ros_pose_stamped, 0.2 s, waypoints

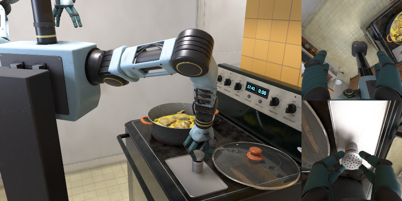R 238 -477 998, 13 11 -99, -61 79 0, 32, tips 19 -24 130, 19 25 131, -19 24 130, -19 -24 130. L 451 219 1460, 0 0 -100, 0 -100 0, 112, tips 19 66 131, 19 -66 131, -19 -66 131, -19 66 131. Base. Camera -644 -611 1535, 88 32 -34, 34 -94 -2
right_pose: {position: {x: 0.2375, y: -0.4772, z: 0.9982}, orientation: {x: -0.323, y: 0.942, z: 0.029, w: 0.079}}
right_gripper: {position: 0.0320}
right_thumb: {thumb_x: 0.0191, thumb_y: -0.0237, thumb_z: 0.1302}
right_index: {index_x: 0.0186, index_y: 0.0245, index_z: 0.1307}
right_middle: {middle_x: -0.0186, middle_y: 0.0241, middle_z: 0.1304}
right_ring: {ring_x: -0.0186, ring_y: -0.0238, ring_z: 0.1304}
left_pose: {position: {x: 0.4511, y: 0.2186, z: 1.4603}, orientation: {x: -1.000, y: 0.000, z: 0.001, w: 0.000}}
left_gripper: {position: 0.1117}
left_thumb: {thumb_x: 0.0186, thumb_y: 0.0661, thumb_z: 0.1310}
left_index: {index_x: 0.0186, index_y: -0.0661, index_z: 0.1310}
left_middle: {middle_x: -0.0186, middle_y: -0.0661, middle_z: 0.1310}
left_ring: {ring_x: -0.0186, ring_y: 0.0661, ring_z: 0.1310}
base: {forward: 0.0000, left: 0.0000, turn_left: 0.000}

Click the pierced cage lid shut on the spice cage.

right_pose: {position: {x: 0.2346, y: -0.4804, z: 0.9917}, orientation: {x: -0.323, y: 0.941, z: 0.037, w: 0.098}}
right_gripper: {position: 0.0172}
right_thumb: {thumb_x: 0.0183, thumb_y: -0.0145, thumb_z: 0.1280}
right_index: {index_x: 0.0186, index_y: 0.0089, index_z: 0.1262}
right_middle: {middle_x: -0.0186, middle_y: 0.0102, middle_z: 0.1262}
right_ring: {ring_x: -0.0186, ring_y: -0.0092, ring_z: 0.1260}
left_pose: {position: {x: 0.4514, y: 0.2185, z: 1.4602}, orientation: {x: -1.000, y: 0.000, z: 0.000, w: 0.000}}
base: {forward: 0.0001, left: 0.0000, turn_left: 0.000}
